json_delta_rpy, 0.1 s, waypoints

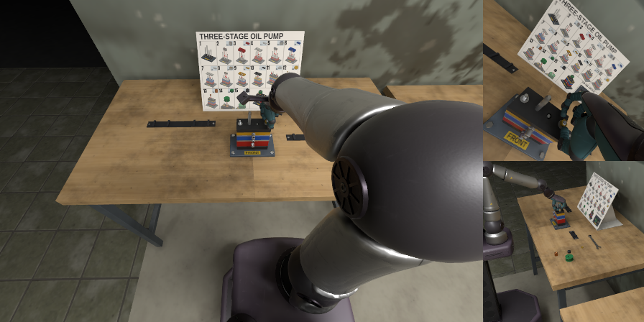R 507 76 120, 0 0 -100, 100 4 0, 6, tips 12 32 106, 25 62 107, 7 45 69, -10 42 62, -22 40 56. Camera 13 155 594, 57 1 -82, 2 -100 0

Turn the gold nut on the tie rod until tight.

{"arm": {"position": {"x": -0.1, "y": -0.3, "z": 0.7}, "rotation": {"roll": -0.1, "pitch": 0.0, "yaw": 0.1}, "grip": 0.00, "thumb": {"thumb_x": -3.0, "thumb_y": 4.0, "thumb_z": 0.0}, "index": {"index_x": 3.0, "index_y": -6.0, "index_z": 0.0}, "middle": {"middle_x": 0.0, "middle_y": 0.0, "middle_z": -0.8}, "ring": {"ring_x": 0.0, "ring_y": 0.0, "ring_z": -0.7}, "little": {"little_x": 0.2, "little_y": 0.0, "little_z": 0.0}}}
